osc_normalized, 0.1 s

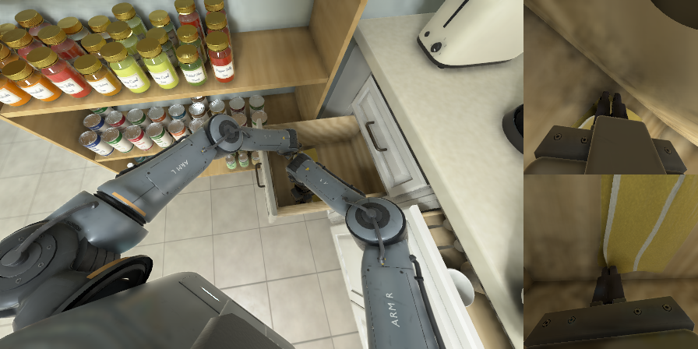R 459 -44 479, -11 -27 -96, 83 -56 7, 2. L 673 119 478, 46 0 -89, 84 -31 44, 9. Base. Head 31 69. Camera 208 29 1288, 31 19 -93, 52 -85 0

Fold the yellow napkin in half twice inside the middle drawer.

[-0.005, 0.005, -0.006, 0.002, 0.009, -0.001, 0.43, -0.004, 0.007, -0.003, 0.005, 0.003, 0.000, 0.41, 0.000, 0.000, 0.000, 0.000, 0.000]
